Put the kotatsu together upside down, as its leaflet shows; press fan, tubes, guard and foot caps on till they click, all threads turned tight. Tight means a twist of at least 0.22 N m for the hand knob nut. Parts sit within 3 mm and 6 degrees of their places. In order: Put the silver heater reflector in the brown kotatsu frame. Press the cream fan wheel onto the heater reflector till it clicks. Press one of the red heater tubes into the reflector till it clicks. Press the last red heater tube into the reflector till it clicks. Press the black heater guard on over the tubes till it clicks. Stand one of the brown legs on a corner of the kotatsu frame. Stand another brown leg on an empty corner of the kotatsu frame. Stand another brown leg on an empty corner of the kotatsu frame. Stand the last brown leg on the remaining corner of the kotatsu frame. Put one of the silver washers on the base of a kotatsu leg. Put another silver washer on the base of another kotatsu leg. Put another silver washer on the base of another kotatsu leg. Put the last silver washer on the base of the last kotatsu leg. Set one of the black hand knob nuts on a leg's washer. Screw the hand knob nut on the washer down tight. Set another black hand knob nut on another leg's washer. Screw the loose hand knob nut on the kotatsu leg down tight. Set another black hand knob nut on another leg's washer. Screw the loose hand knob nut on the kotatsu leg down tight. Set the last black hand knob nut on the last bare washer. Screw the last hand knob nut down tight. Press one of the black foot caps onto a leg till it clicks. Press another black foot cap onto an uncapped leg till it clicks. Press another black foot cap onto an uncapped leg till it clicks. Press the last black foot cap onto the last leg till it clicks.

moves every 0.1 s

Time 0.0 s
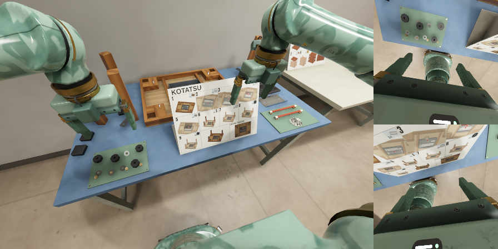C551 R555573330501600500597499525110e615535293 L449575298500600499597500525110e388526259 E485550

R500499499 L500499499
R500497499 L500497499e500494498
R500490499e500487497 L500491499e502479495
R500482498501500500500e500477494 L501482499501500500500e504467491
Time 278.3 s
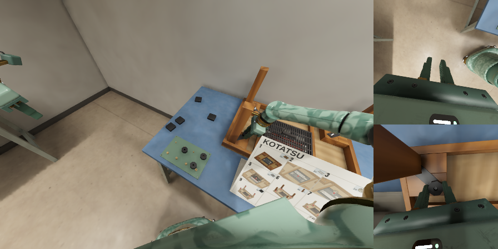C551 R585649346478597512547499588033e623560281 L378577317490598518586518453021e370537237 E485550

R500500500500544501494
R499500500500521501500
hold
hold
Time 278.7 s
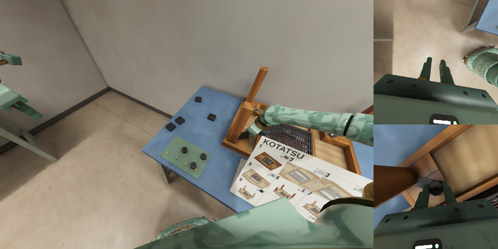C551 R585649346484597520578499563033e624559280 L378577317490598518586518453021e370537237 E485550

hold
hold
R499500499500478500512
R499500499500457500500
R499500499500446500500
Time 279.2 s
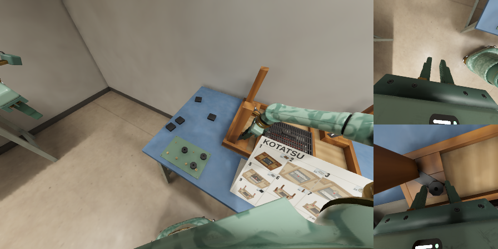C551 R585649345478597512548499588045e624560280 L378577317490598518586518453021e370537237 E485550

R500499499500445501500
R500499499500445501500e487507515
R500499499500445500500
R500499499500446500500
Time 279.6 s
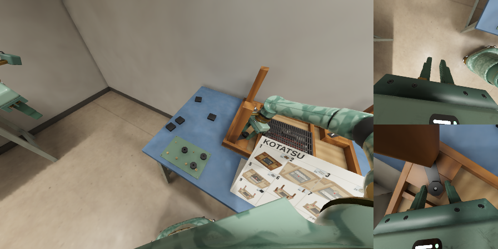C551 R585649345475597495481500598045e619563286 L378577317490598518586518453021e370537237 E485550

R501499499500449500500
R501500499501467500500
R500500499501490500460
R500500499500517500460
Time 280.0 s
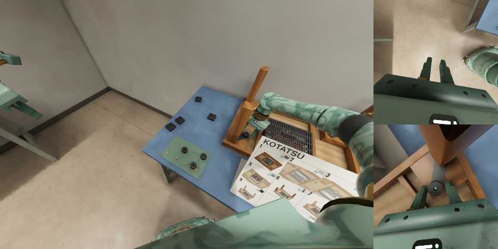C551 R585649345479597485441500580034e614566290 L378577317490598518586518453021e370537237 E485550

R500499500500536499460
R500500501500545499490
R500500501499548500490
R500500501499547500490e512489489
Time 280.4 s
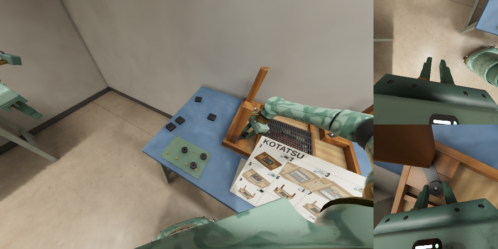C551 R585649345475597498492500600034e620563285 L378577317490598518586518453021e370537237 E485550

R500500501500546500500
R500500500500542500500
R501500500500537500500
R501500500499534500500
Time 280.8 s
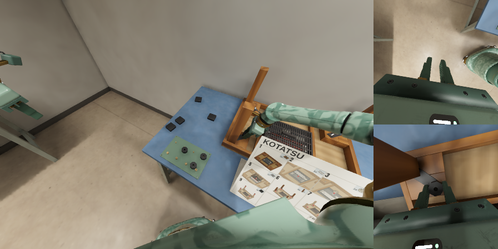C551 R585649346479597514554499584033e623560281 L378577317490598518586518453021e370537237 E485550

R501500499499532500500
R500500499500522500500
hold
hold
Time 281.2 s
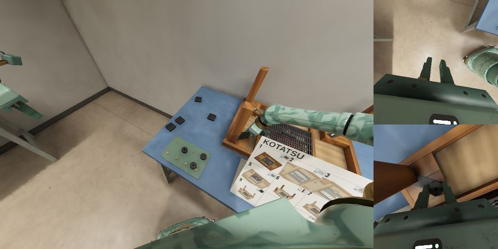C551 R585649346483597519572499569033e624559280 L378577317490598518586518453021e370537237 E485550

hold
R500500499499502500512
hold
R500499500500501500500
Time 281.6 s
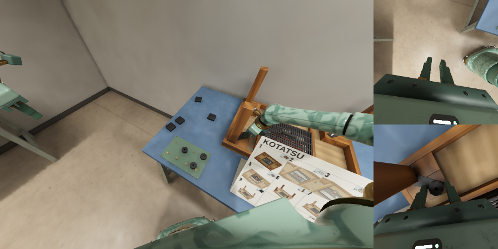C551 R585649346483597518573500568045e624559280 L378577317490598518586518453021e370537237 E485550

hold
hold
hold
R500490499500499500500
R500479500500498500500
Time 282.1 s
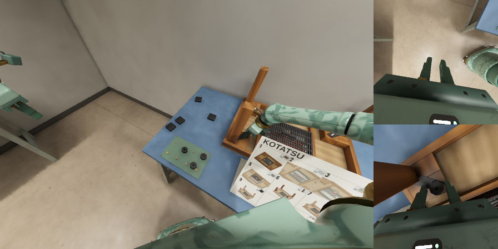C551 R584646345483597519573500568045e624559280 L378577317490598518586518453021e370537237 E485550

R500467500
R499459499500499500500
R500446500
R500436500
